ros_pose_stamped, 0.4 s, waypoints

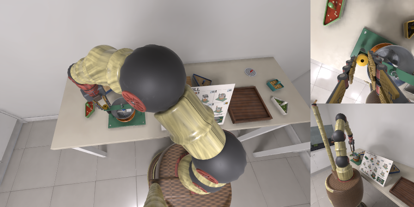R 394 465 189, 0 0 -100, 53 -85 0, 28. Camera 39 194 873, 46 -3 -89, -5 -100 0
pose: {position: {x: 0.3938, y: 0.4649, z: 0.1890}, orientation: {x: 0.961, y: 0.275, z: 0.001, w: 0.001}}
gripper: {position: 0.0278}

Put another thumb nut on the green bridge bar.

pose: {position: {x: 0.3937, y: 0.4643, z: 0.1844}, orientation: {x: 0.961, y: 0.275, z: 0.001, w: 0.001}}
gripper: {position: 0.0011}
